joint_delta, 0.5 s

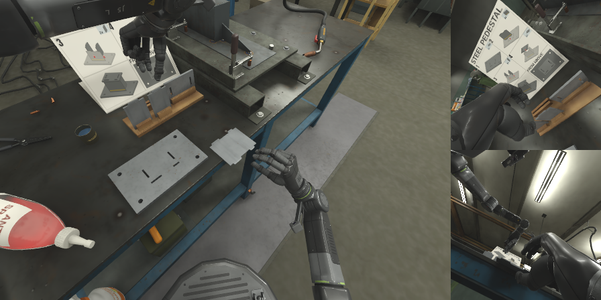R joints 5 4 13 96 135 -71 -107, 440 -159 1, 61 79 0, 0 0 100, 36, tips 15 21 125, 24 72 125, 6 72 125, -10 40 66, -22 39 59. L joints 125 7 -108 63 -102 99 -97, 639 99 166, -15 20 -97, -79 -61 0, 36, tips 15 -21 124, 24 -72 125, 6 -72 125, -10 -40 66, -21 -39 60. Torso joints 135. Base. Head -8 42. Camera 180 -21 449, 56 -10 -82, -14 -99 2

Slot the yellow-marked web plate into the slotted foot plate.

R508494493497492507498501t500500500i500501500m500501500r500500501l500500500 L499502498499496498497501t500500500i500500500m500500500r500500500l500500500 B500500500
